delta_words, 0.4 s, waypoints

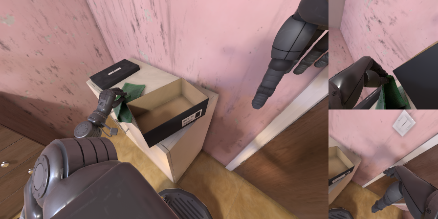R 166 140 167, 0 100 0, 68 0 73, 96, tips 15 -12 123, 21 106 124, 4 106 125, -13 107 122, -28 104 102. L -239 371 431, 32 47 82, -17 88 -44, 0, tips 16 -37 126, 22 -52 126, 4 -49 126, -12 -47 122, -28 -49 109. Camera 484, -8 76 65, 99 11 0

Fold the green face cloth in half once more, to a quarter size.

R right 0 tipaway 0 L left 3 down 7 tipaway 0 open 1t501481494i499509497m501505498r500500500l500500500
